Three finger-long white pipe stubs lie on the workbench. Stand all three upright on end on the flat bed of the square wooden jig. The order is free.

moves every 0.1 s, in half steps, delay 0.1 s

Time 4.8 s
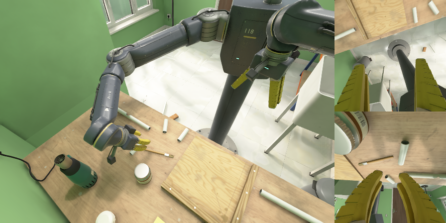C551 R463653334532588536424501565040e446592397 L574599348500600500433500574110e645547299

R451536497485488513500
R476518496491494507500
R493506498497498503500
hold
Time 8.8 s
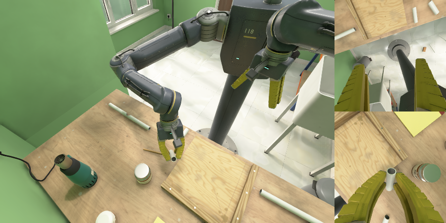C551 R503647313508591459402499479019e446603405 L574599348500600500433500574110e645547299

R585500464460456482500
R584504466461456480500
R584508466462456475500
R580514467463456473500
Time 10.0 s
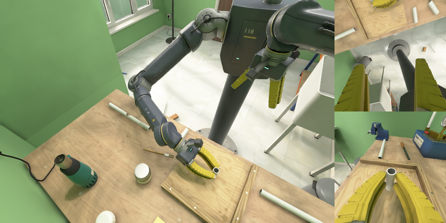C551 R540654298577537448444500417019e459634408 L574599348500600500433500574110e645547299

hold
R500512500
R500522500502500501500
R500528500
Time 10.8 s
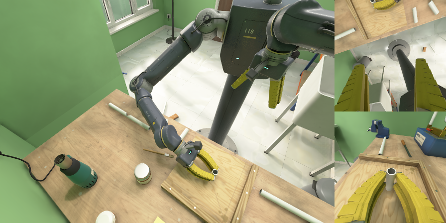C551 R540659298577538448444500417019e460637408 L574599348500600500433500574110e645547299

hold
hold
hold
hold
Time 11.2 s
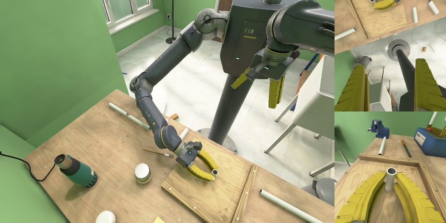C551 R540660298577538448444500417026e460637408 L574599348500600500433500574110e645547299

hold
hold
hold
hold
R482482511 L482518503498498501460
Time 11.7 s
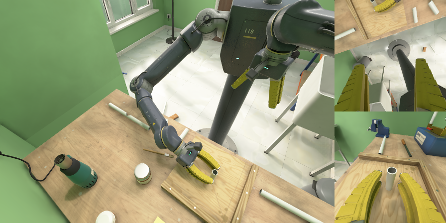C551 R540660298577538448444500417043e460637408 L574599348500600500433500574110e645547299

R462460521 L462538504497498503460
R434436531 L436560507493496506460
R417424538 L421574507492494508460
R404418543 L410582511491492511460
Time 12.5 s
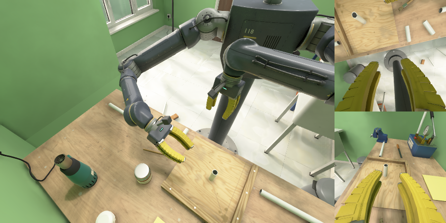C551 R510634311576538448444500417043e446620424 L547625351491599490427501568048e621562302

R397422541499500498500 L408584511487492514500e424554532
R399422540 L409586509485492514500e425558535
R403424539 L413588510485490514500e428560539
R419436531 L425584508485490513500e436556539
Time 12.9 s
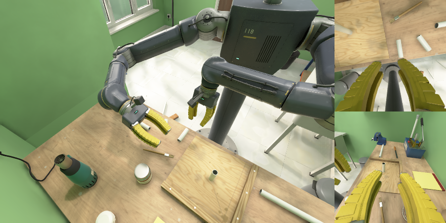C551 R489618320577538448444500417043e440609435 L528643353484597480423500564040e604573308

R442456522 L438578507487492512500e448552535
R470476512 L457564504488494510500e466544526
L477548500492496508500
L491526498
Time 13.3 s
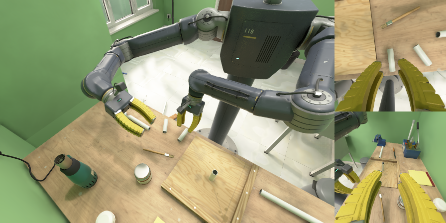C551 R479610324577538448444500417043e438602440 L517658354479593471420501559040e593583316

hold
L500500500
hold
R500500500 L500502500
L500516500
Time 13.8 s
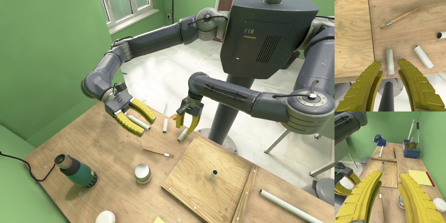C551 R479610324577538448444500417043e438602440 L516660354478593470419500559040e593586316

L500534500
L500548500
L500550500
L500538500
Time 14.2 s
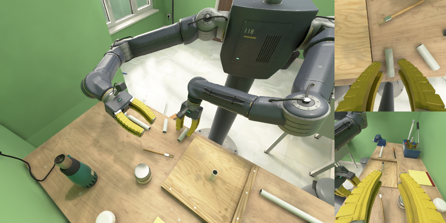C551 R479610324577538448444500417043e438602440 L516667354478593470419500559040e592589317

L500520500
L500508500
hold
hold
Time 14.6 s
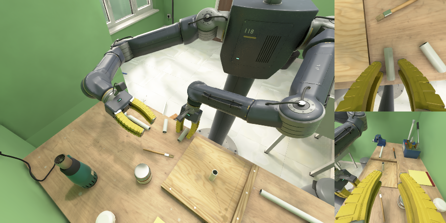C551 R479610324577538448444500417043e438602440 L516671354478593470419500559040e592593318

L500500500500500500490
L500500500500500500490
L500500500500500500460
hold
hold
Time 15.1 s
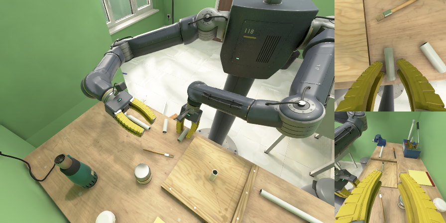C551 R479610324577538448444500417043e438602440 L516671354478593470419500559029e592593318

hold
hold
hold
L501480498501496498500
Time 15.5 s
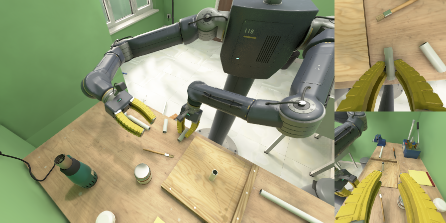C551 R479610324577538448444500417043e438602440 L516671354478593470419500559019e592593318

L505456495507492494500e506476492
L513436488520480488500e516474483
L524434481532468481500e527480478
L530440475542462478500
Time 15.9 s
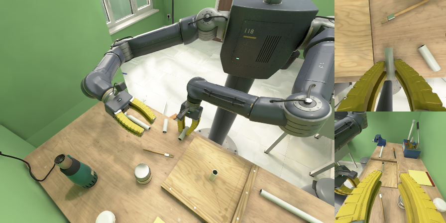C551 R479610324577538448444500417043e438602440 L518663353483595474416500554019e594589316

L532450472544460479500
L532462472545458483500
L530468473546458487500
L530476475547460491500
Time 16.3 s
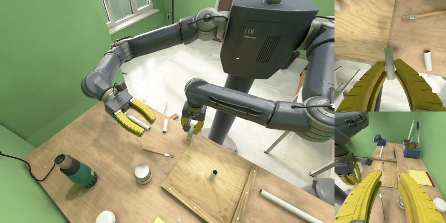C551 R479610324577538448444500417043e438602440 L524652348500600502404500528019e602589310

L532480472548460493500e566556477
L532484472549460497500e571568480
L530486473548460499500e575572485
L530492473547460504500
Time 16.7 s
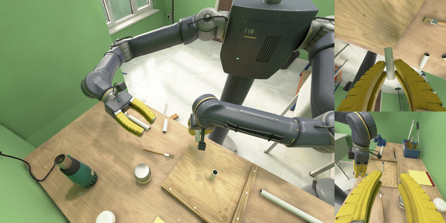C551 R479610324577537448444500417043e438602440 L530648342500594535400500499019e615599306

L528496474548460508500
L526500474547460512500
L526504474545460514500
L523510477545460519500
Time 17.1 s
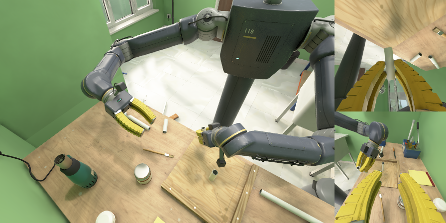C551 R479610324577538448444500417043e438602440 L536646337481577562404500471019e632616305

L523516477543460521500
L517522481539462522500
L512526484533466522500
L508528492524474518500
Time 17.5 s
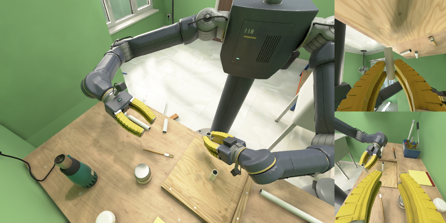C551 R479610324577537448444500417043e438602440 L541649332454552572416500446019e649637313

L503526497516482512500
L500516500508490506500
hold
hold
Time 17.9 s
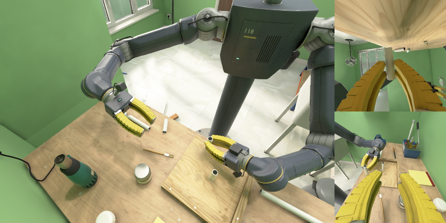C551 R479610324577538448444500417043e438602440 L542654331439537570424500434019e656648321

hold
L499510498e495506505
L501520498
L502526499
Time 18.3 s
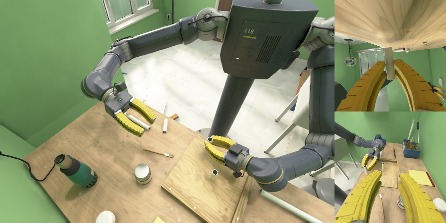C551 R479610324577538448444500417043e438602440 L542655331439537570425500434019e656649322

L500524500
L500516500
L500508500500500500523
hold
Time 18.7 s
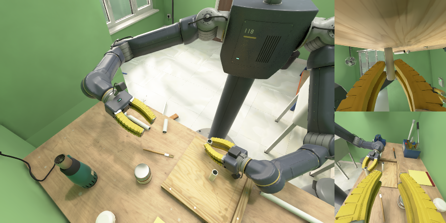C551 R479610324577538448444500417043e438602440 L542659331439537570424500434019e656650323

hold
L500506500
hold
hold
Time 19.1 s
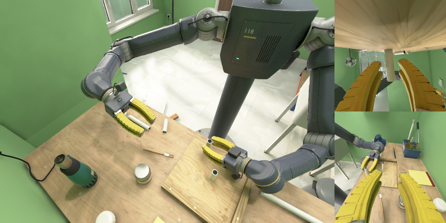C551 R479610324577538448444500417043e438602440 L542660331439537570425500434043e656651323

hold
hold
R503504512505506509495 L509484489
R509510525513514517500 L521466478
R515516539522522527500 L538446465
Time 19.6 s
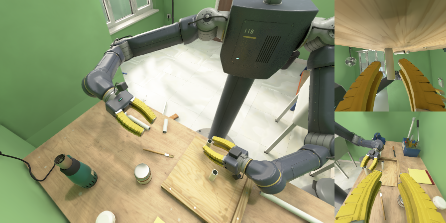C551 R479611325574542447442500419043e438601441 L543658329439537570425500434043e656650323

R515524548530526533500 L551436459
R516530550533530537500 L560428456
R516532550534530534500 L563430460
R513536546538532531500 L566430461e546464477
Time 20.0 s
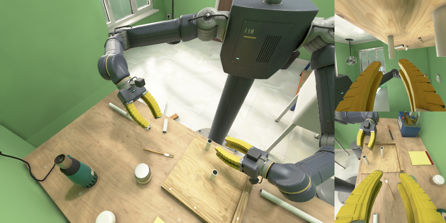C551 R483616335551567446427500431040e436591450 L554644321439537570425500434043e664643317

R510536545542532530500 L564434461e542466480
R512538542543532528500 L554444469
R512540542542532526500 L537460477
R512544542546532525500 L520478488
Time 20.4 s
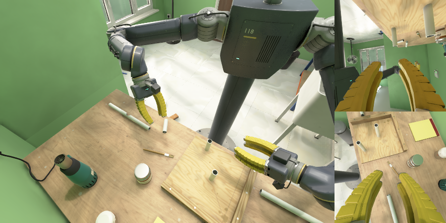C551 R485624344524588459414500450040e435588446 L566632314439538570425500434043e673636313

R514544542548530522500 L507492496
R513546540548530518500
R513548540550532515500
R513552538551532513500
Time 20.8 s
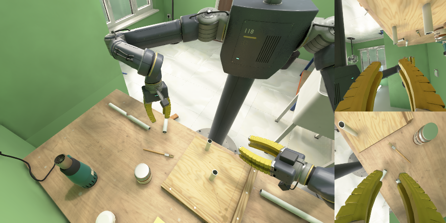C551 R487633352504599486405500470040e436589433 L567630313439537570425500434043e675634312

R514556536551530511500
R512560536552530506500
R511564532551530505500
R509568526546530502500
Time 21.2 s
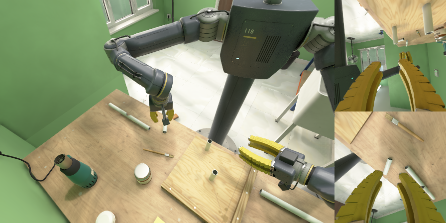C551 R490644360499598521400500492040e439591418 L567630313439537570425500434043e675634312

R510566520542526501500
R506556515531520500500
R504546507520512499500
R501526504510506499500
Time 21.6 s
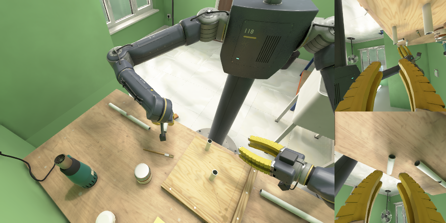C551 R491657364504589546400500509040e442597410 L567630313439537570425500434043e675634312

hold
hold
hold
R500516500
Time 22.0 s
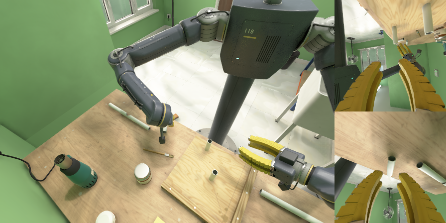C551 R491659364505587548401500511040e443599408 L567630313439537570425500434043e675634312

R500534500500502500500
R500550500
R500550500
R500538500
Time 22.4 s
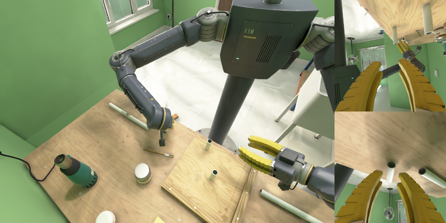C551 R491666364505587549401500512040e444602409 L567630313439537570425500434043e675634312

R500522500
hold
hold
R500500500500500500460
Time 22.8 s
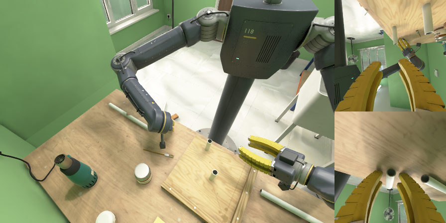C551 R491670364505587548401500511040e445605409 L567630313439537570425500434043e675634312

hold
hold
hold
hold
hold
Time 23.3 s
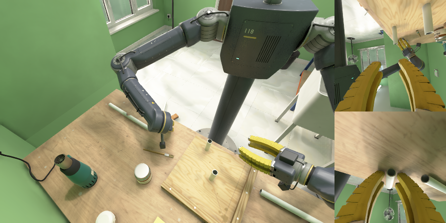C551 R491670364505587548401500511023e445605409 L567630313439537570425500434043e675634312

hold
hold
hold
hold
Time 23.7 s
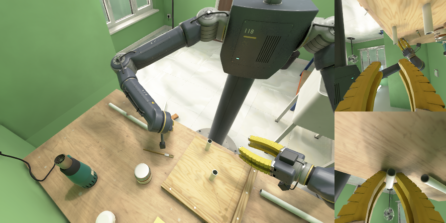C551 R491670364505587548401500511019e445605408 L567630313439537570425500434043e675634312

R504486491492498500500
R510470476482494501500
R522458450466488503500
R530458429451482503500e501500496
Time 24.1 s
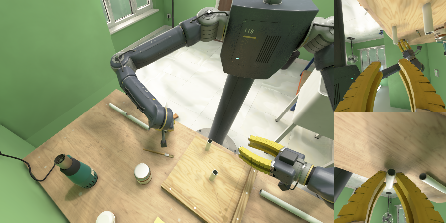C551 R493666361504591541400500509019e444604409 L567630313439537570425500434043e675634312

R537460415442480501500e504510499
R538466413441478498500
R541472408441478496500
R541476408440478494500
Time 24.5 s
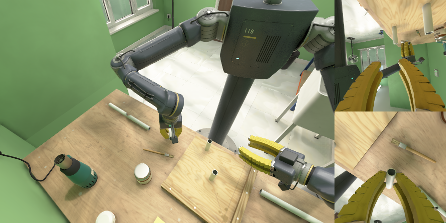C551 R500658343500600503400500494019e445605408 L567630313439537570425500434043e675634312

R541478408440480492500
R541480408439480490500
R541484410439478488500
R540486412438478486500
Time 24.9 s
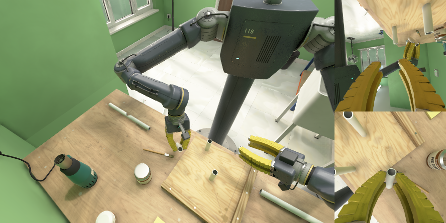C551 R508654325508593463402500479019e447611409 L567630313439537570425500434043e675634312

R539490417439478482500
R536496421443478481500
R531502433447480480500
R525508447451484480500
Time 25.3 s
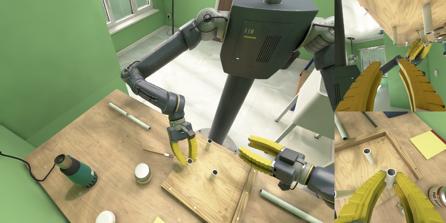C551 R516652308526570433407500464019e450624415 L567630313439537570425500434043e675634312

R514512467462488484500
R506514484474492489500
R500510494486496494500
hold
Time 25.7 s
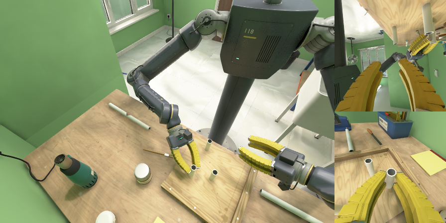C551 R519654302538549422410500457019e455635422 L567630313439537570425500434043e675634312

hold
hold
R502510499501500502500
R502522501
R501528502
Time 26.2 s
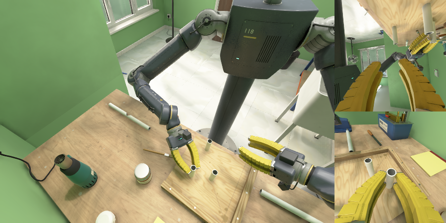C551 R519655302538548421410500457019e455636423 L567630313439537570425500434043e675634312

R499526502502500499500
R500518500
R500508500500500500523
R500508500
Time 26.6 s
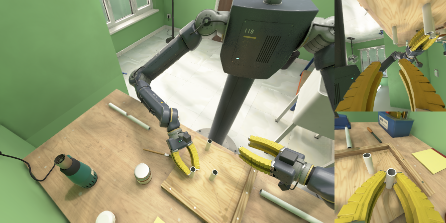C551 R519659302538548421410500457019e456638424 L567630313439537570425500434043e675634312

hold
hold
hold
hold
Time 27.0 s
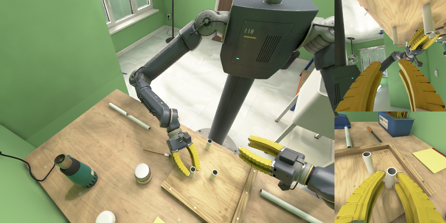C551 R519660302538548421410500457032e456639425 L567630313439537570425500434043e675634312

hold
hold
R494488514
R487476528
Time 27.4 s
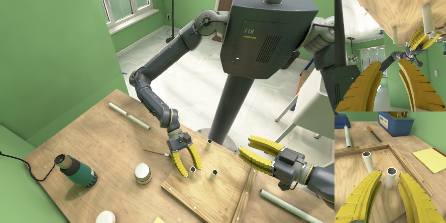C551 R519660302538549421410500457043e456639424 L567630313439537570425500434043e675634312

R477460546
R474452555
R471448560
R473448559502498499517
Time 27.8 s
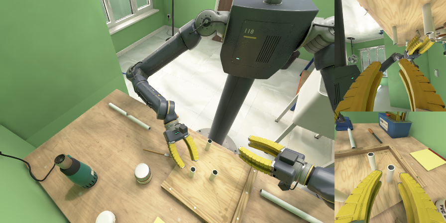C551 R515653310538549421410500457043e451633432 L567630313439537570425500434043e675634312

R475454551
R482464538
R491480521
hold
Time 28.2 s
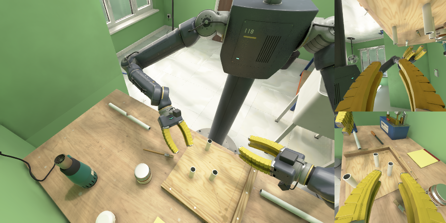C551 R510643321538549422410500456052e445623442 L567630313439537570425500434043e675634312

R500500500
hold
hold
hold
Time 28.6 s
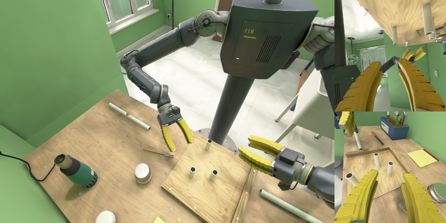C551 R510643322538549422410500456061e445622443 L567630313439537570425500434043e675634312

hold
hold
hold
hold
